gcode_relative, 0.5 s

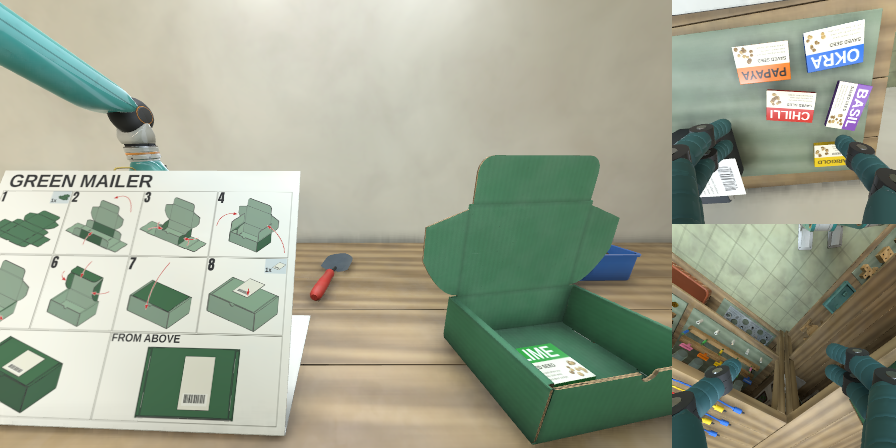R 335 -275 170, 17 0 -99, 2 100 0, 84, tips 0 -52 145, 12 49 147, -12 49 147. L 248 733 132, 8 4 -100, -58 82 -1, 103, tips 0 60 145, 12 -60 146, -12 -60 147. Base. Head 46 16. Camera 173 67 280, 67 69 -27, 72 -70 0

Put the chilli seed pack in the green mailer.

T1 G91 G1 X0.0 Y0.0 Z0.0 A0.0 B0.0 C0.0 S83.6
T2 G91 G1 X-1.9 Y4.3 Z-1.8 A0.0 B0.0 C0.0 S102.6
